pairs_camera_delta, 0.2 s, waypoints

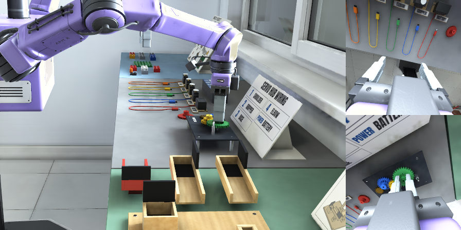R 127 2 1181, -4 96 28, -17 27 -95, 16. L -101 -266 1566, -4 96 29, 16 29 -94, 94. Base. Camera 419, 4 -96 -29

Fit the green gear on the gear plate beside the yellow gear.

R: position x=+0 y=+1 z=+1 rotation rx=+0.2 ry=-0.1 rz=+0.1 grip=-16 | L: position x=+0 y=+0 z=+0 | base forward=+0 left=+0 turn_left=+0.0
